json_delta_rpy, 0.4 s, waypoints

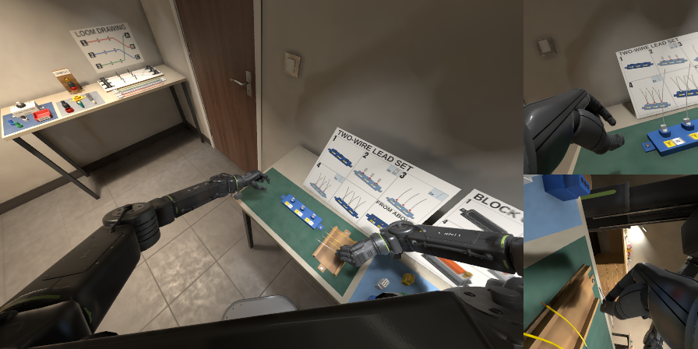R 272 -295 54, 42 52 -74, -66 74 15, 0, tips 13 34 105, 14 44 106, 6 37 61, -8 34 54, -18 33 49. L 561 -76 94, -7 -68 -73, -65 58 -48, 8, tips 13 -24 105, 13 -54 105, 5 -37 62, -8 -34 55, -18 -33 50. Base. Camera 129 -10 696, 63 -7 -77, -11 -99 0

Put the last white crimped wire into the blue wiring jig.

{"right": {"position": {"x": 36.4, "y": 4.3, "z": 27.6}, "rotation": {"roll": -2.8, "pitch": 25.8, "yaw": -20.6}, "thumb": {"thumb_x": 0.8, "thumb_y": 3.4, "thumb_z": -0.9}, "index": {"index_x": 0.8, "index_y": -3.0, "index_z": -0.5}, "middle": {"middle_x": 0.0, "middle_y": 0.0, "middle_z": -0.1}, "ring": {"ring_x": -0.1, "ring_y": 0.3, "ring_z": 0.3}, "little": {"little_x": 0.1, "little_y": 0.0, "little_z": -0.1}}, "left": {"grip": 0.11, "thumb": {"thumb_x": 0.6, "thumb_y": -0.2, "thumb_z": 0.0}, "index": {"index_x": -0.1, "index_y": -0.4, "index_z": 0.0}, "middle": {"middle_x": -0.2, "middle_y": 0.5, "middle_z": -0.9}, "ring": {"ring_x": 0.0, "ring_y": 0.0, "ring_z": 0.1}, "little": {"little_x": 0.1, "little_y": -0.1, "little_z": -0.4}}, "base": {"forward": 0.1, "left": 0.0, "turn_left": 0.0}}
